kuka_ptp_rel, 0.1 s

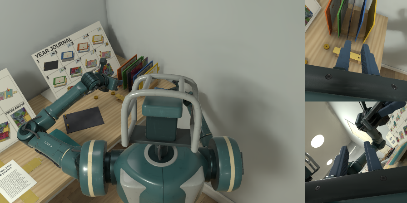R joints 37 5 -17 76 -47 79 -20, 484 -1 175, -23 84 49, 49 53 -69, 30. L joints 75 55 -58 112 -111 59 22, 562 164 170, 68 -45 -58, -56 -83 -1, 20. Torso joints 249. Base. Camera -541 51 1071, 73 -3 -68, -4 -100 0

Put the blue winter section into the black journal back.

R: PTP_REL {A1 -0.04, A2 0.01, A3 -0.01, A4 0.15, A5 -0.02, A6 -0.06, A7 0.04}
L: PTP_REL {A1 0.01, A2 0.07, A3 0.03, A4 0.11, A5 0.01, A6 0.01, A7 0.05}
SET_base({forward 4.7, left 1.9, turn_left -0.48})
